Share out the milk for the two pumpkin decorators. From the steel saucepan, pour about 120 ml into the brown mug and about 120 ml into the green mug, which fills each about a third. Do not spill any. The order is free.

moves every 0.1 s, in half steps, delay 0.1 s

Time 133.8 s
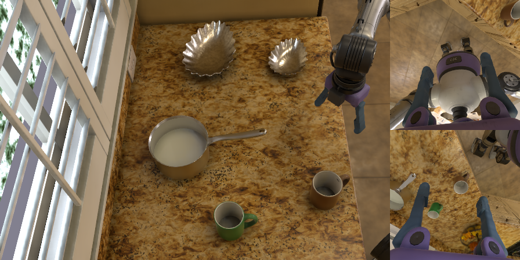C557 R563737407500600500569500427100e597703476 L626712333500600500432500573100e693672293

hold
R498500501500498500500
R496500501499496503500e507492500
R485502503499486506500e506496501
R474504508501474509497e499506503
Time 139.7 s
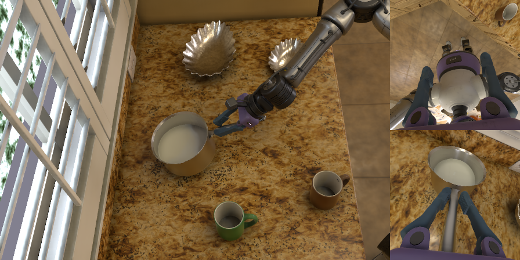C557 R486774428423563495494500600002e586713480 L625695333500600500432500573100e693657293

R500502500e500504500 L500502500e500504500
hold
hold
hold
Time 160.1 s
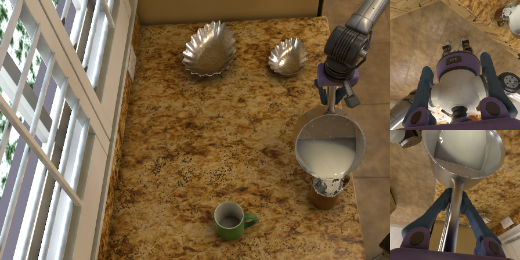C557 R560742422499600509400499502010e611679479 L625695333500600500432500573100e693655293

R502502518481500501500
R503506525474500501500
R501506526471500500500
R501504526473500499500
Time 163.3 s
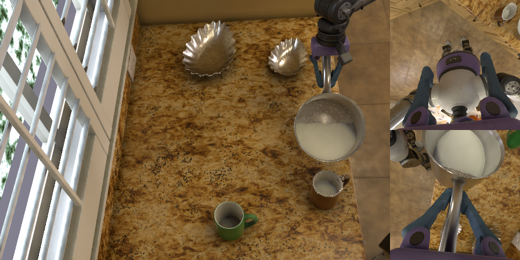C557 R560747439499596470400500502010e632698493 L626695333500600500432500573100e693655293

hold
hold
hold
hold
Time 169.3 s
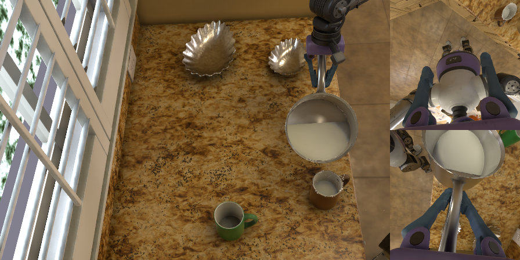C557 R555742435497595470400500510010e627696492 L626695333500600500432500573100e693655293

R434476453496524501500
R428484448493526500500
R425490444493528500500
R425498444494528502500
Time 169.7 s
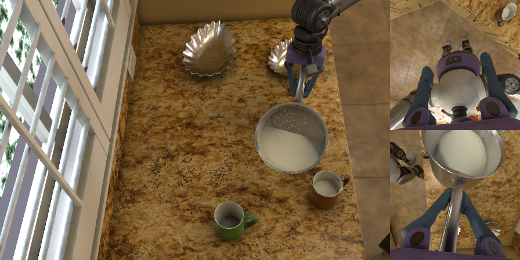C557 R540739425492596472404501530010e612692487 L626695333500600500432500573100e693655293

R429506447492524503500
R439514454492520503500
R452516462494518502500
R467514474495512503500
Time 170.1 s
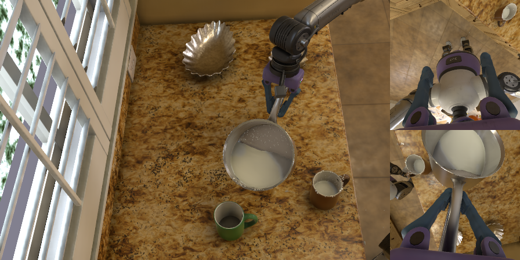C557 R525743414488596475412501547010e596693480 L625695333500600500432500573100e693655293

R479510483493506505500
R489500491493504505500
R495494496
R498492497
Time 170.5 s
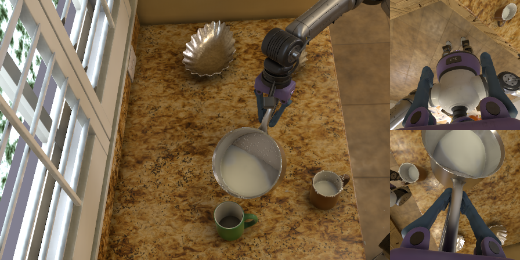C557 R521746411486596475415501552010e590695477 L625695333500600500432500573100e693655293

hold
R502492499496500505500
hold
hold
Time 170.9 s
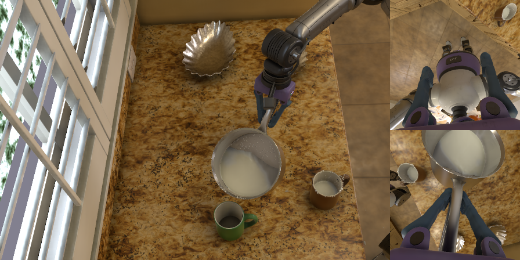C557 R521746411485596475415500552010e590695476 L625695333500600500432500573100e693655293

hold
hold
R501490497
hold
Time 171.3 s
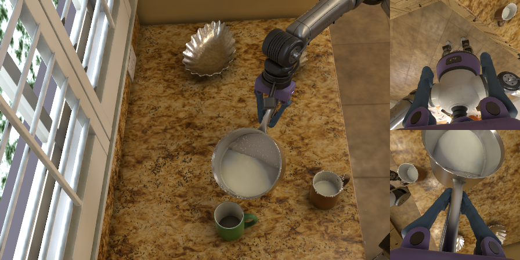C557 R521746411485596475415500552010e590695477 L625695333500600500432500573100e693655293

hold
hold
hold
hold
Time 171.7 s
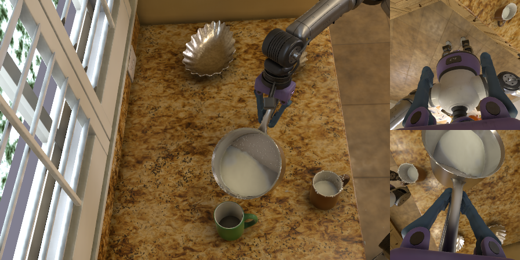C557 R521746411485596475415500552010e590695476 L625695333500600500432500573100e693655293

hold
hold
hold
hold
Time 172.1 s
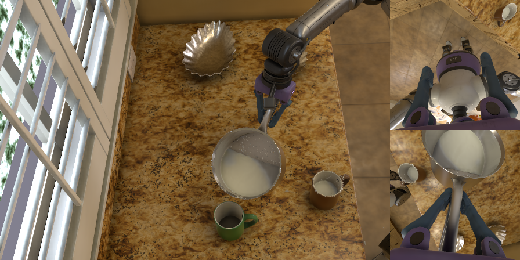C557 R521746411485596475415500552010e590695476 L625695333500600500432500573100e693655293

hold
hold
hold
hold
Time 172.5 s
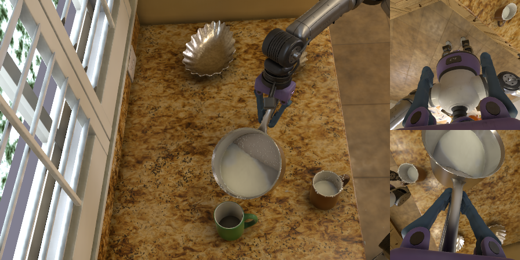C557 R521746411485596475415500552010e590695476 L625695333500600500432500573100e693655293

hold
hold
hold
hold
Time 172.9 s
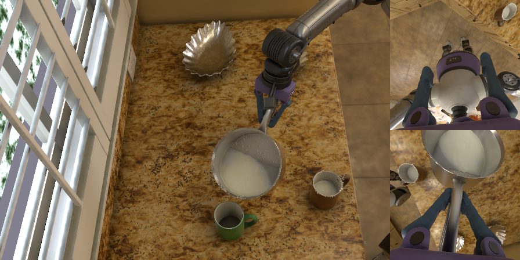C557 R521746411485596475415500552010e590695476 L625695333500600500432500573100e693655293

hold
hold
R499494496
R497494492497500502500
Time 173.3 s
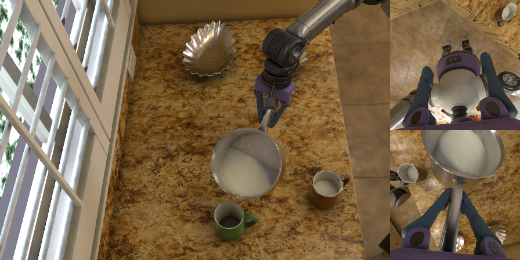C557 R521746411485596475415500552010e590695476 L625695333500600500432500573100e693655293

R495496489500500500500
R491498484503500501500
R489496481503500501500
R488494479503500498500e469502473
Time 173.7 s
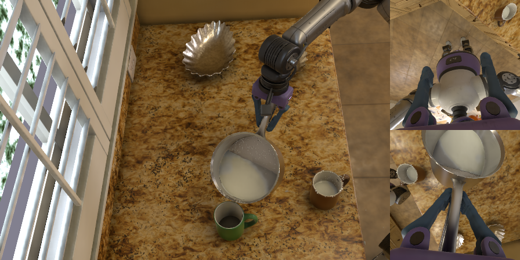C557 R519747408487597480415499552010e587695474 L625695333500600500432500573100e693655293

R488490479505500497500e469494465
R488488479505500497500e474482462
R491482480504500499500e478476461
R493478483506500498500e480476460
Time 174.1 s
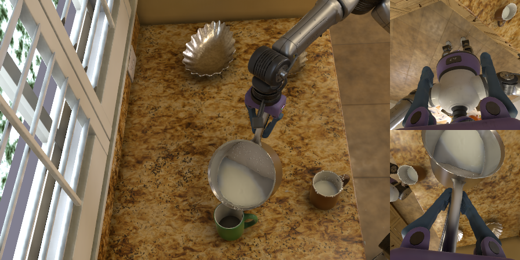C557 R516747404494599488415501552010e580692465 L625695333500600500432500573100e693656293

R493478486506500498500e482476459
R493482486506500498500e483476458
R494482487508500497500e483476454
R493480486509500496500e480480450
